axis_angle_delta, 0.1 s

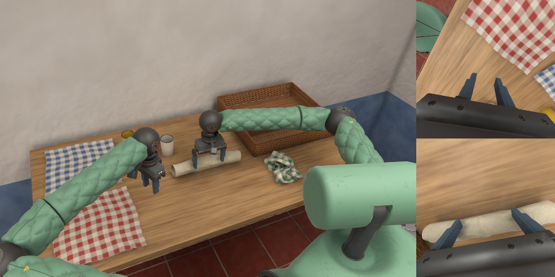R 764 -73 52, 0 -1 -100, 11 99 -1, 110. L 679 211 123, 0 0 -100, 94 34 0, 40. Base. Camera -130 466 1019, 67 -40 -63, -48 -87 4

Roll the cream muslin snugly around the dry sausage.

right position: 1.1 -0.1 0.4; rotation: 0.07 -0.98 -0.20 0.1
left position: 0.0 0.0 0.0
